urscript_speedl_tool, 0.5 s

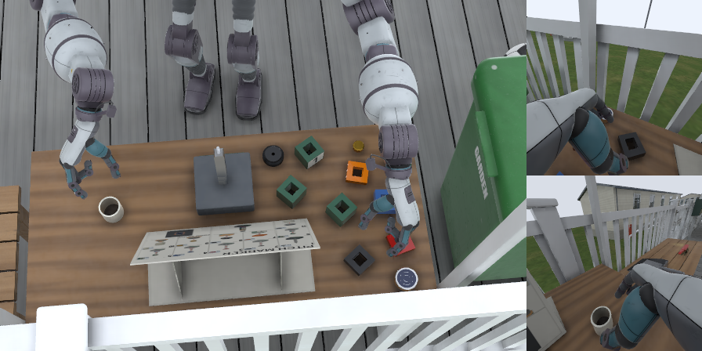R -429 1697 636, 34 80 -48, -82 1 -58, 48, tips 22 11 154, 21 105 154, 9 54 93. L 275 1725 498, -45 79 -41, -68 0 74, 48, tips 22 -11 153, 22 -105 154, 8 -54 93. Camera 1804, -1 93 36, 100 1 0

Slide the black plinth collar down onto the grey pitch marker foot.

speedl(in_tool([0.000, 0.000, 0.000, 0.00, 0.00, 0.00]), a=5) # right
rq_move(151) # right
set_thumb([0.000, 0.000, 0.000]) # right
set_index([0.000, 0.000, 0.000]) # right
set_middle([0.000, 0.000, 0.000]) # right
speedl(in_tool([0.011, -0.002, 0.074, 0.00, 0.00, 0.00]), a=5) # left
rq_move(152) # left
set_thumb([0.000, 0.000, 0.000]) # left
set_index([0.000, 0.000, 0.000]) # left
set_middle([0.000, 0.000, 0.000]) # left
